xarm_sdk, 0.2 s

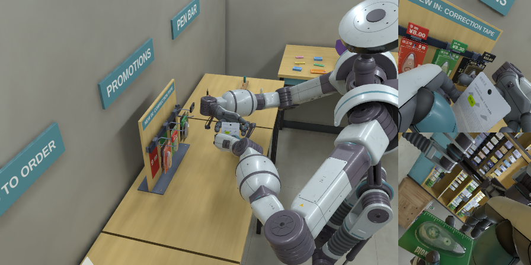R 539 8 273, -20 97 16, -98 -19 -3, 93, tips 22 1 154, 33 114 155, 9 114 155. L 539 21 228, 1 -84 -55, -100 -1 1, 44, tips 20 -12 153, 22 -98 155, 9 -56 80. Base. Camera 247 1332 1183, 26 -79 -56, -96 -29 -4
right.set_servo_cartesian([538.7, 7.6, 272.7, -11.9, 80.7, 89.4])
right.set_gripper_position(664)
right.move_thumb(21.6, 0.8, 153.8)
right.move_index(33.3, 114.4, 154.7)
right.move_middle(8.7, 114.0, 154.5)
left.set_servo_cartesian([538.7, 20.9, 227.8, 179.0, -56.9, -88.4])
left.set_gripper_position(317)
left.move_thumb(20.2, -12.0, 153.4)
left.move_index(21.8, -98.2, 154.7)
left.move_middle(8.8, -55.5, 79.7)
base.move(0.0, 0.0, 0.0)

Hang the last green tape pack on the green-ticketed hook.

right.set_servo_cartesian([538.8, 7.1, 272.7, -11.8, 80.7, 89.4])
right.set_gripper_position(661)
right.move_thumb(21.6, -0.6, 152.8)
right.move_index(33.3, 113.4, 154.7)
right.move_middle(9.7, 114.0, 154.5)
left.set_servo_cartesian([538.6, 20.6, 227.9, 179.0, -56.9, -88.4])
left.set_gripper_position(213)
left.move_thumb(20.2, -19.2, 153.4)
left.move_index(22.4, -92.7, 154.6)
left.move_middle(8.8, -54.7, 80.0)
